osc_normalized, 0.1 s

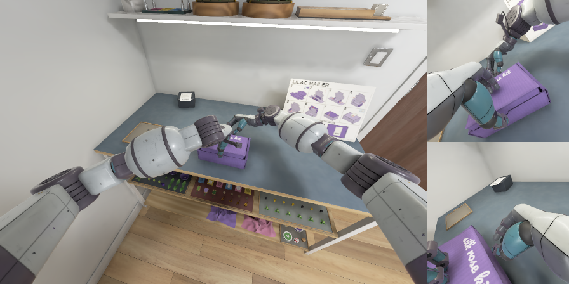R 848 -85 870, -39 70 -60, 90 42 -10, 10, tips 21 43 153, 30 73 154, 6 73 154. L 690 -45 921, 11 -3 -99, -95 29 -11, 69, tips 21 -13 153, 30 -103 154, 5 -102 154. Base. Head 0 45. Camera 197 0 1446, 71 0 -71, 0 -100 0

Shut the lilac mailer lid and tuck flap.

[0.000, 0.000, 0.000, 0.000, 0.000, 0.000, 0.83, 0.000, 0.000, 0.000, 0.000, 0.000, 0.000, 0.000, 0.000, 0.000, -0.004, 0.001, -0.022, 0.000, 0.005, 0.000, -0.26, 0.000, 0.000, 0.000, 0.000, 0.000, 0.000, 0.000, 0.000, 0.000, 0.000, 0.000, 0.000, 0.000, 0.000]
